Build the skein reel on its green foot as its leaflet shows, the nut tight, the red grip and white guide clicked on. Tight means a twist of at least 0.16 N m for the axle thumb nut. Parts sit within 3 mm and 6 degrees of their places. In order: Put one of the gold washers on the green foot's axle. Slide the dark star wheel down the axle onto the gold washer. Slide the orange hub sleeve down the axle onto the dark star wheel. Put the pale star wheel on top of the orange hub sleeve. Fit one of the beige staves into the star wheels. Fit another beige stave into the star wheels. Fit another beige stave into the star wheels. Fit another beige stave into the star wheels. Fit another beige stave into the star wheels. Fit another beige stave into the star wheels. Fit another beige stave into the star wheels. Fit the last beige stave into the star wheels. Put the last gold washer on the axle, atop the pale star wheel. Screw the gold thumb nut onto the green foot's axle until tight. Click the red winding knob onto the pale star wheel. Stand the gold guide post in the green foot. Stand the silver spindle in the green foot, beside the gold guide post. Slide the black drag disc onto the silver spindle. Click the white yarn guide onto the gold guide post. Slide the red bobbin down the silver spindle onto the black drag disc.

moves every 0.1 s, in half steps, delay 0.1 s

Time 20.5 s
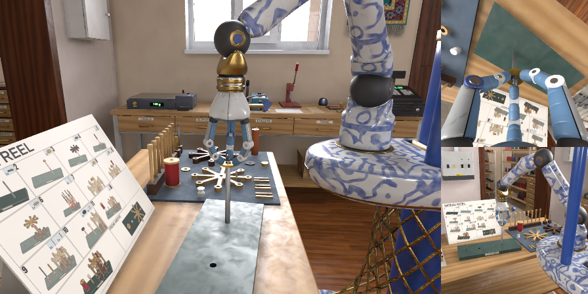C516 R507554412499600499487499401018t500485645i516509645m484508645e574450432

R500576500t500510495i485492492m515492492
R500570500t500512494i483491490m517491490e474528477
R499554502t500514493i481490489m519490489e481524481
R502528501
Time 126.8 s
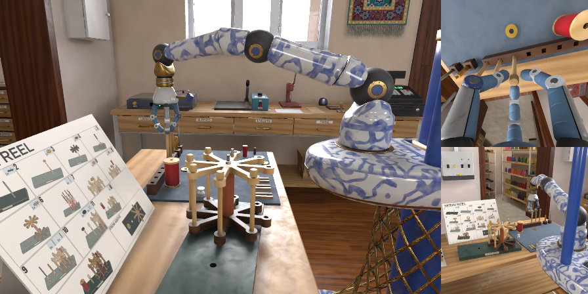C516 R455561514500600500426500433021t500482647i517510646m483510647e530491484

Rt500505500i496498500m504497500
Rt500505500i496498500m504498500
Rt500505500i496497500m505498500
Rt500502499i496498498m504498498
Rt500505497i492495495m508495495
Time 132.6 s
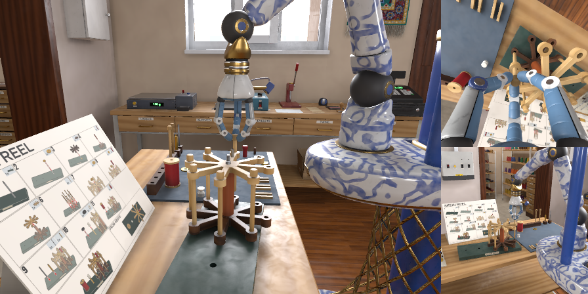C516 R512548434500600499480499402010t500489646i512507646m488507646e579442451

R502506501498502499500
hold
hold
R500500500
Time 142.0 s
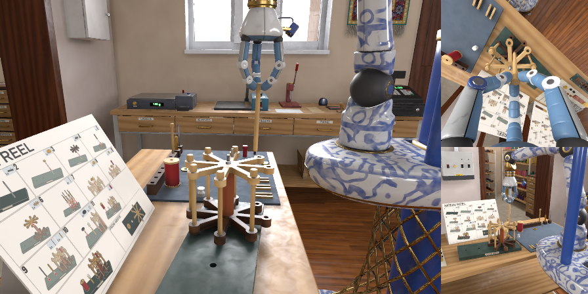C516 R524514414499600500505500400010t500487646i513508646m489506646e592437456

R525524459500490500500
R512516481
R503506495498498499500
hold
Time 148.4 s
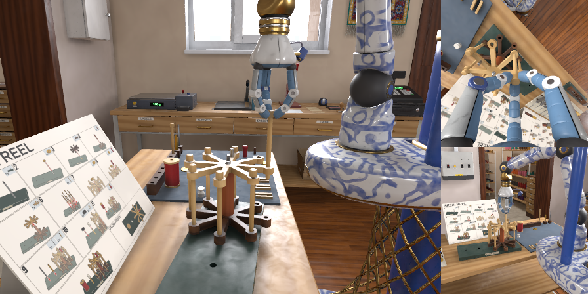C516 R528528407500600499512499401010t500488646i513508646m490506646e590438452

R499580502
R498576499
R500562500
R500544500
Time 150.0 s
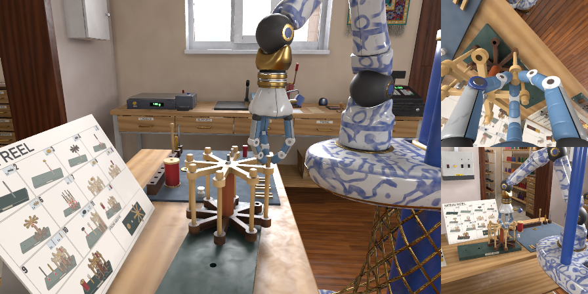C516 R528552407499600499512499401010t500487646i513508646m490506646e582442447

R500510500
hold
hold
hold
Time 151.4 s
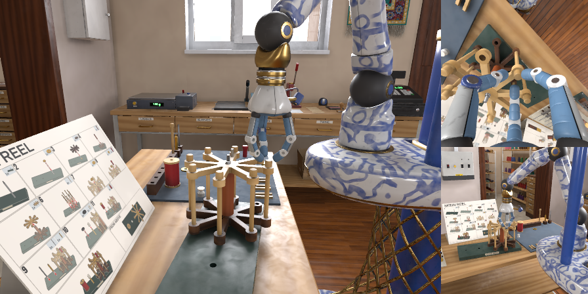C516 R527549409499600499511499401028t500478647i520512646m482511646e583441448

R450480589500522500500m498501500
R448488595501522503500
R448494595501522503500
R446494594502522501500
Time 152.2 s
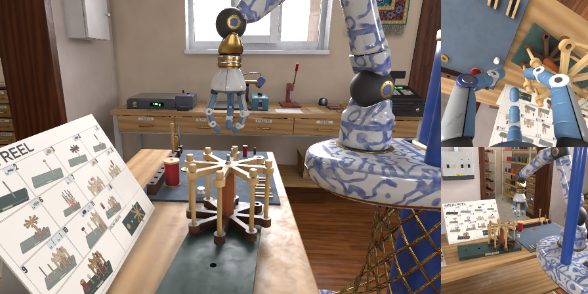C516 R506544447498600499478498402035t500474647i522513647m478513646e577441457

R447496592502522501500
R448496595502522501500
R448500595501522503500
R447506592501524503500
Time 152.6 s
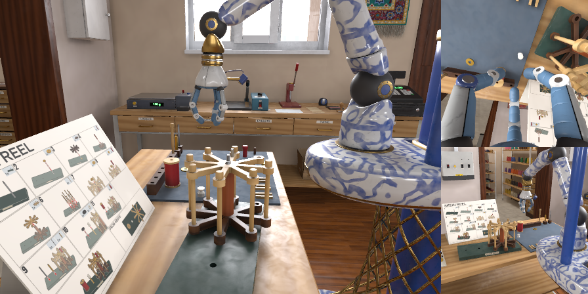C516 R496543465498600499464498407035t500474647i522513647m478513646e569445460

R446510594501524503500
R448512595501522503500
R449514593501522503500
R447514592501522503500
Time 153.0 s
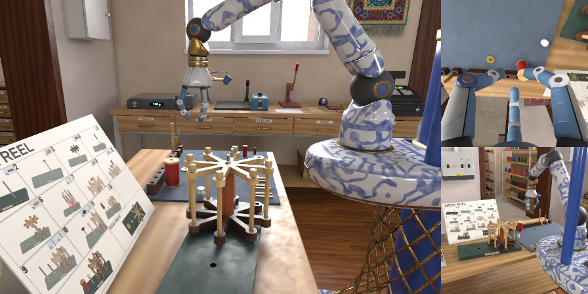C516 R483545488497600500447498415035t500474647i522513647m478513646e557452466

R447516592501522503500
R449516593502522504500
R449514593502522504500
R447516592501522503500
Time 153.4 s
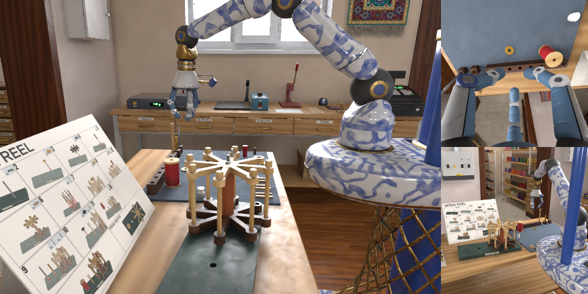C516 R472548509496600501434498425035t500474647i522513647m478513646e545463476

R446518591501522503500
R449518586501522503500
R460516567501518503500
R473516547501512503500
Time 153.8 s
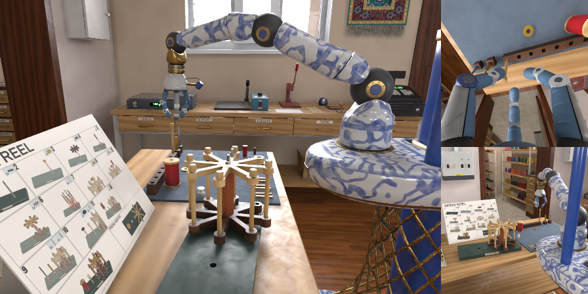C516 R461551528496600502422498437035t500474647i522513647m478513646e535483490

R485510524
hold
hold
hold
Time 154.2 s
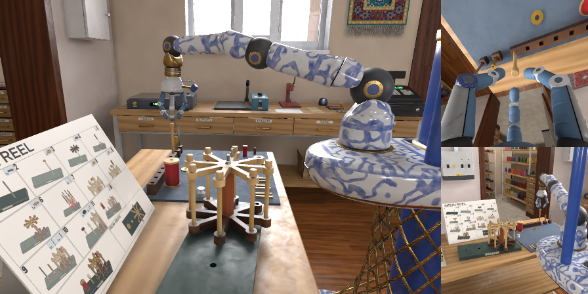C516 R457554535495600502419497442035t500474647i522513647m478513646e533496498

hold
hold
R498514499t500505500i496498500m504498500
R497528501
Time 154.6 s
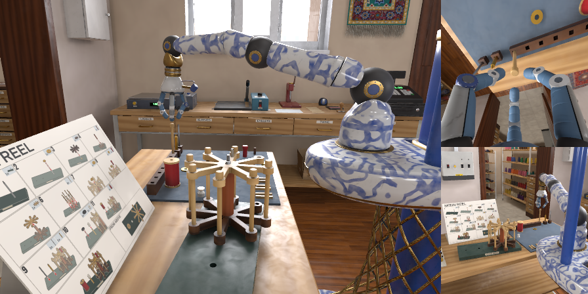C516 R457553535495600502419497442035t500474647i522513647m478513646e533496497

R497534501t500505500i496497500m504498500
R497532501t500505500i496497500m504498500
R498520499t500505500i496497500m504498500
R500506500t500505500i495498500m504498500
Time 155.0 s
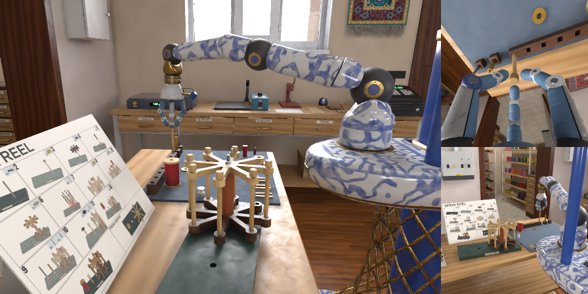C516 R456561535495600502419497442023t500481647i517510647m483510646e532498497

Rt500505500i495498500m504497500
Rt500505500i495498500m504497500
Rt500505500i495497500m504497500
Rt500502499i497498499m502499499
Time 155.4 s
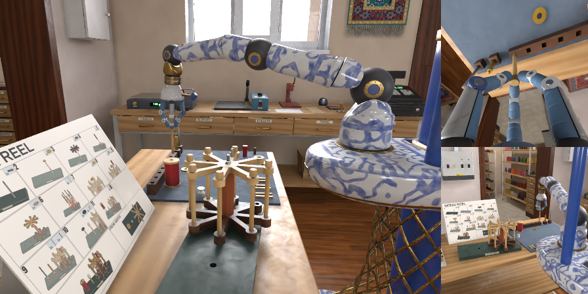C516 R456561535495600502419497442013t500487647i512508647m486508647e532497497

Rt500505497i493495496m507496496
Rt500508495i489493492m512493493
Rt500510495i488493492m513493493
Rt500509495
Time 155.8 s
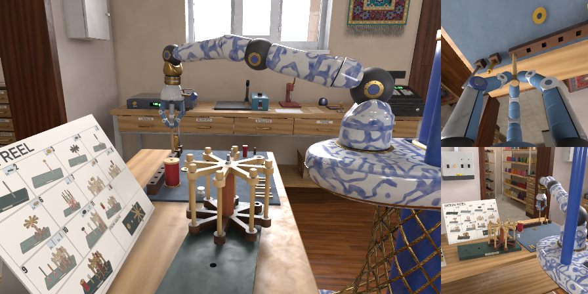C516 R456561535495600502419497442010t500488646i511507646m487507646e532497497

R500498500m512494493
R500486500
R502472501
R503462499502500501500
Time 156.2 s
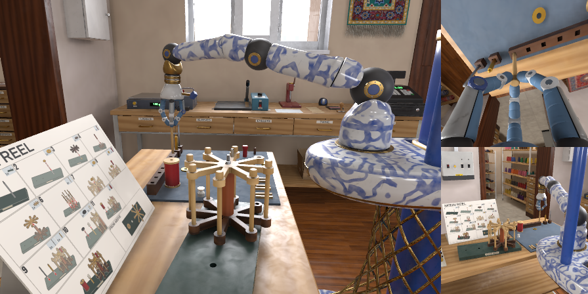C516 R456559535495600502419497442010t500488646i512507646m488507646e532497497

R504460498
R504462498
R503468499
R502482501
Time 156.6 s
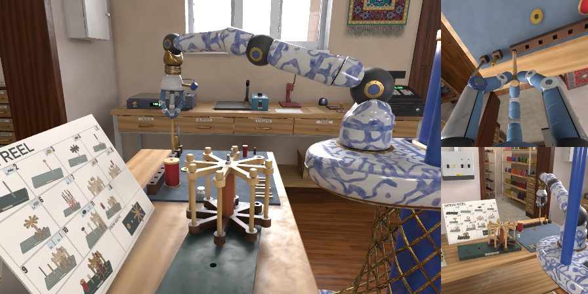C516 R457551535494600503419497442010t500488646i512506646m488507646e533494497

hold
hold
R510484485500498500500m511493494
R520464468500494500500
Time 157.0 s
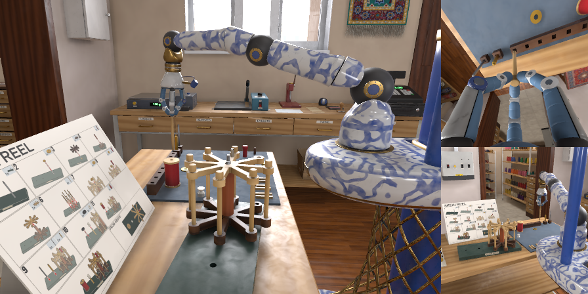C516 R457550535494600503419497441010t500488646i512506646m488507646e533494497

R534448446500488500500e530400436
R542444432500484500500
R548442424498482499500
R551440421499480497500
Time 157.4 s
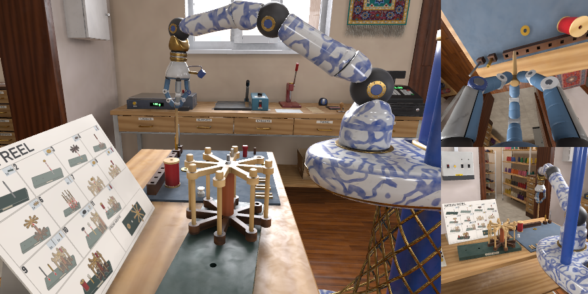C516 R465539522493600502425496434010t500488646i511506646m488507646e540474485

R552440420499480497500
R551442418499482497500
R550444420499482497500
R551446418499480497500
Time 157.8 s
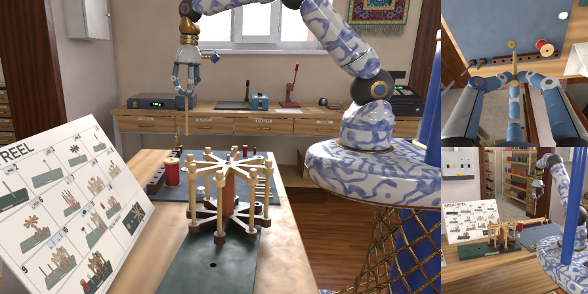C516 R476526505493600501435496424010t500488646i511506646m488507646e553456473

R552450417499480497500
R553456415499480497500
R555464412499480497500
R554470409499480497500
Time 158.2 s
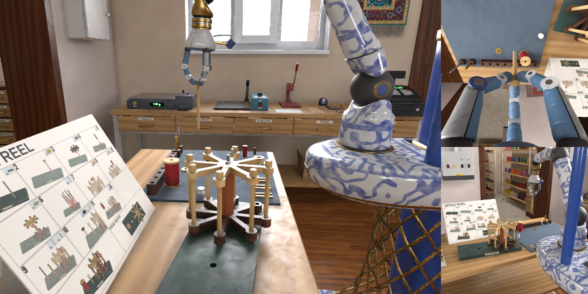C516 R486517489493600500446497416010t500488646i511506646m488507646e567446467

R555478407499478497500
R555484407499478497500
R557490408499478497500
R558496407499478497500
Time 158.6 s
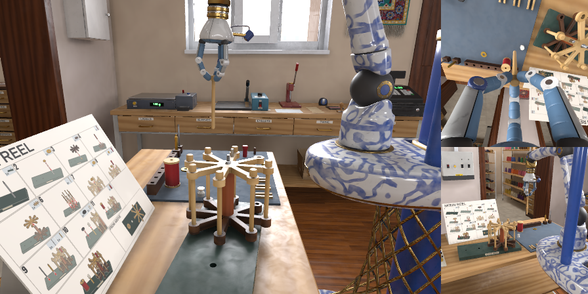C516 R498513469494600499460497409010t500488646i511506646m488507646e582439463

R556498406498478496500i488495494
R555500407498478496500
R558502407498478499500
R558504407498478499500
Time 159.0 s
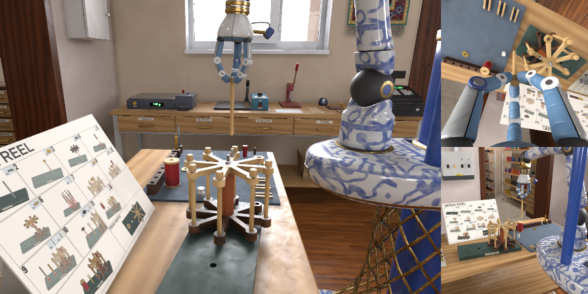C516 R512513446495600498478497403010t500488646i511507646m488507646e592437462

R556508410499478497500
R551516414499480497500
R538522434498486499500
R525524459498490499500
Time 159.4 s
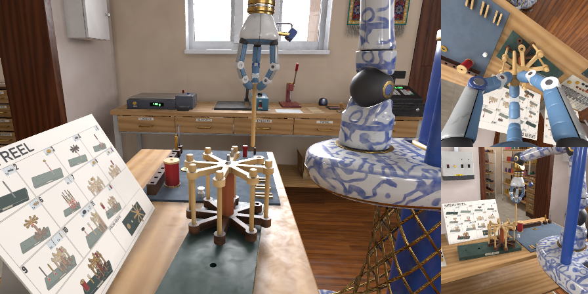C516 R522515429496600498491497400010t500488646i511507646m488507646e598436462

R513516480
hold
hold
hold
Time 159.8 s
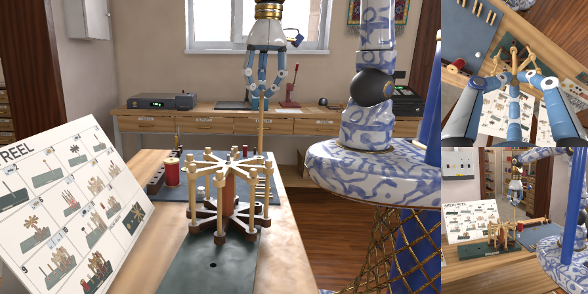C516 R526518423497600497496497400010t500488646i511507646m488507646e598436461

hold
hold
R498504503
R497508505
R498510503
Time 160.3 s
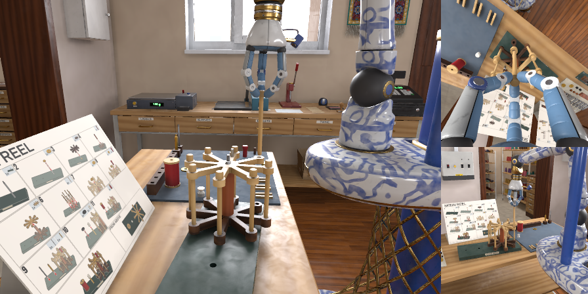C516 R526519424497600497496497400010t500488646i511507646m488507646e598436461

R499510502
R499510502
R499510502
R502512501
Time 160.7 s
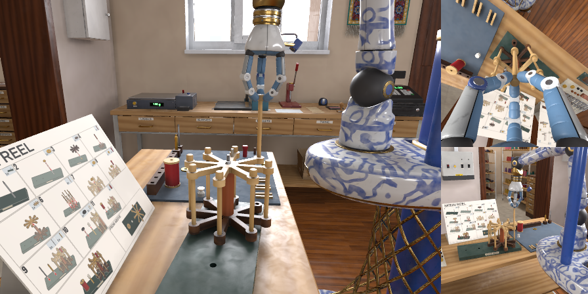C516 R525521424497600497496497400010t500488646i511507646m488507646e597436461

R502510501
R500506500
hold
hold
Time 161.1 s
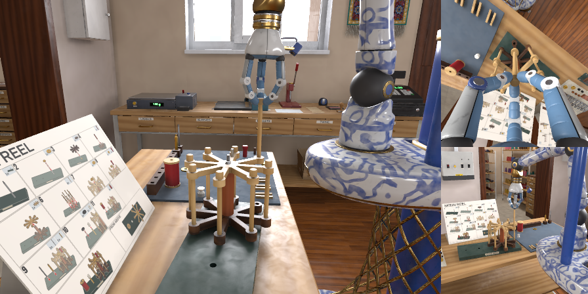C516 R525523424497600497496497400010t500488646i511507646m488507646e597436461

hold
R500518500
R500538500
R500558500
R501572498502500501500
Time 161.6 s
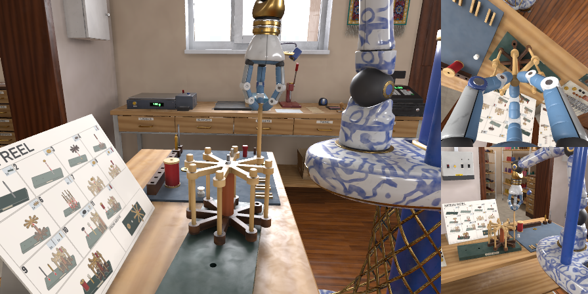C516 R525527424497600497496497400010t500488646i511507646m488507646e596436460

R501580498
R500576500
R501562503
R502544501
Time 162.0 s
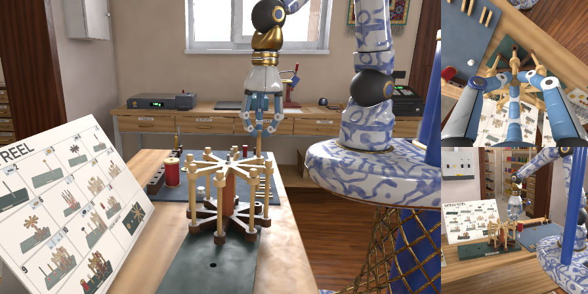C516 R525543424497600498496498400010t500488646i511507646m488507646e589438456

R500522500
Rt500508496i488493493m511493493
hold
hold
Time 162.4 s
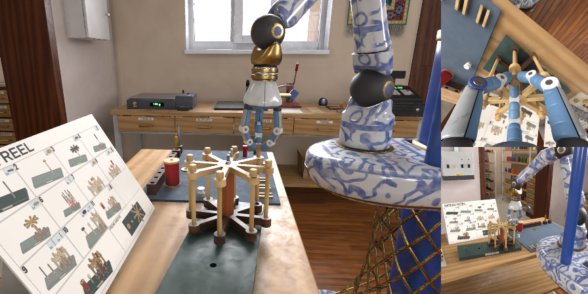C516 R525550424496600498496498400010t500488646i511507646m488507646e586439455

hold
R501504498
R502506497
R502508497
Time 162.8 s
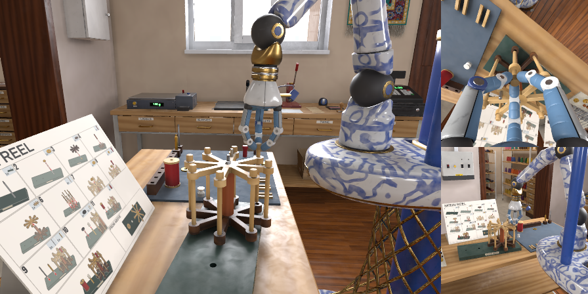C516 R525549424496600498496498400010t500488646i511507646m488507646e586439455

R501510498
R500510500
R500510500
R500510500e497502489
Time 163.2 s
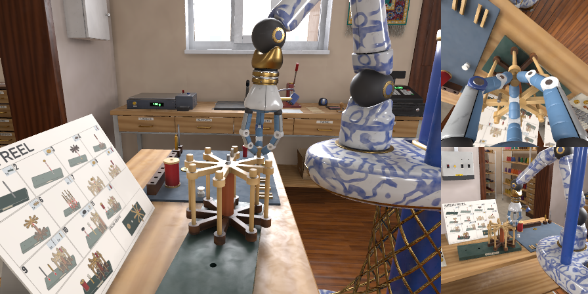C516 R526552424496600498496498400010t500488646i511507646m488507646e585439454

R500508500
R500504500
hold
hold
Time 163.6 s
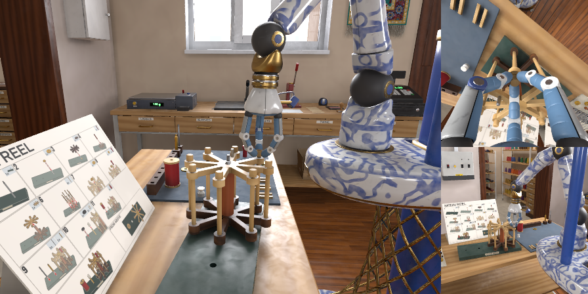C516 R526553424496600498496498400010t500488646i511507646m488507646e585439453

R500500500
Rt500506497i491495495m509495496
Rt500502499i497498499m503498499
Rt500499500i501500500m499500500
Rt500499500i501501500m499501500
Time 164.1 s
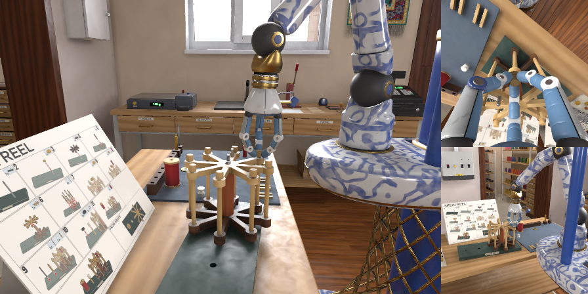C516 R526554424496600498496498400011t500487646i512507646m487507646e585440453

Rt500498500i501501500m499501500
Rt500498500i502501500m498501500
R500496500t500494500i505503500m495503500
R498478503t500489500i510506500m490506500
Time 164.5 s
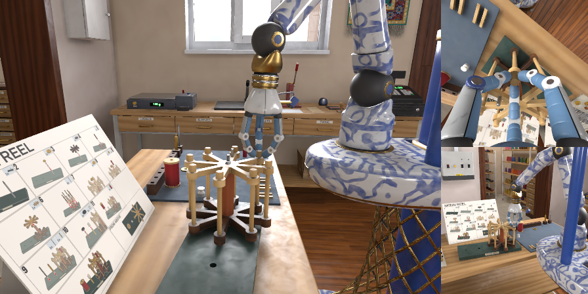C516 R526554424496600498496498400015t500485646i513508647m486508646e585440453

R494460510t500486500i512507500m488507500
R478462538501496498500m492505500
R458472568501492498500t500494500
R445488584501492498500m498501500
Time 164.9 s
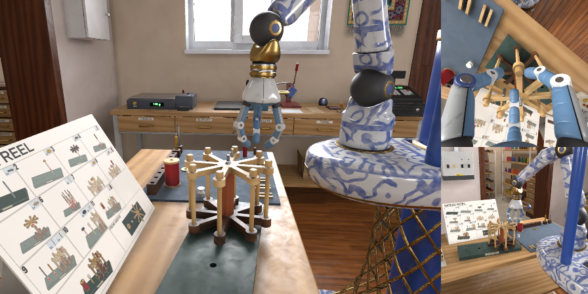C516 R524547427496600498497498400042t500471646i525514647m474514646e587438455

R442496589501492498500i501501500
R442500589503490499500
R442502589502490501500
R444504590502492501500
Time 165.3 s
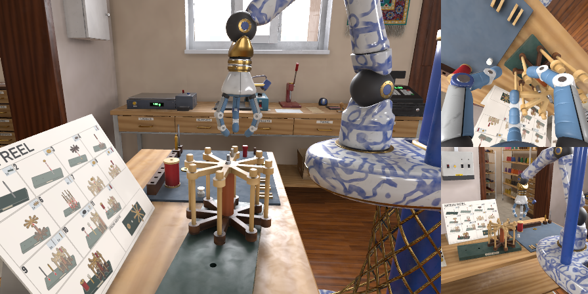C516 R513546443498600498503498400046t500468646i527515647m473515646e581440458

R444508590503492499500
R444516586503492499500
R445528584502492501500
R449538582502492501500
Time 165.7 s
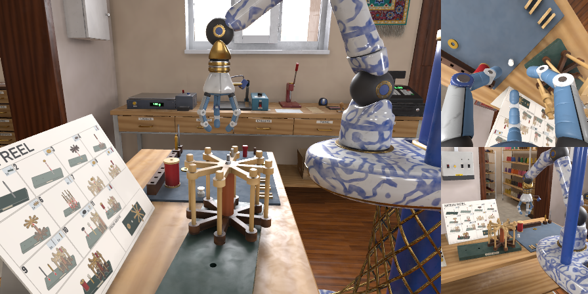C516 R500548465499600498510498401047t500468646i527516647m473515646e570444462

R450548580502492501500
R452556574502492501500
R455562569502494501500
R456568567502494501500e442554525
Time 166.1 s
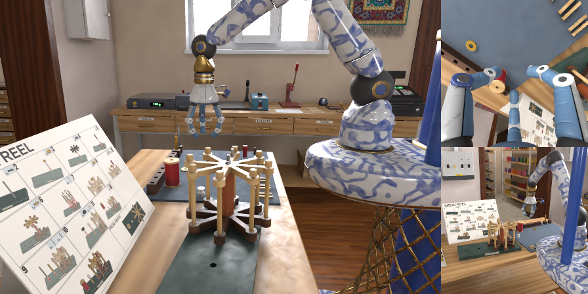C516 R489557482500600498516498401047t500468646i527516647m473515646e557453469

R458570568502494501500
R457570565503494502500
R458570563503494502500
R460572560502494501500
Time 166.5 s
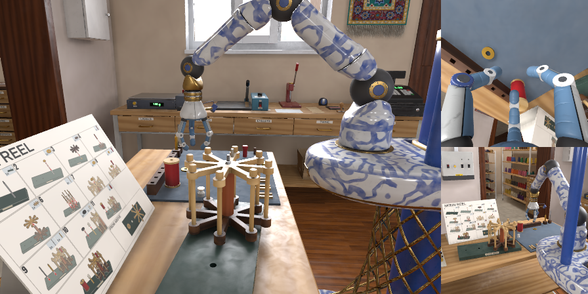C516 R480572497501600499521499402047t500468646i527516647m473515646e544466476

R463570555501494503500
R472560541501496503500
R481544526501498503500
R491524511
